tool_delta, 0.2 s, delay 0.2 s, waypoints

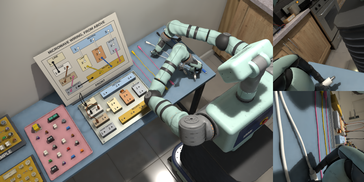R 28 1277 954, -44 87 24, -48 0 -87, 8, tips 12 24 104, 13 54 105, 6 37 63. L 253 1255 769, 1 98 -18, -100 0 -4, 2, tips 14 -29 104, 13 -49 105, 6 -37 56. Base. Camera 1289, -6 88 47, 100 6 0

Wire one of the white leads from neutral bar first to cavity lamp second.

R502499503501500501494t501505500i500497500m500500500 L499500500500500501498t501494498i501505498m500500499 B500500500
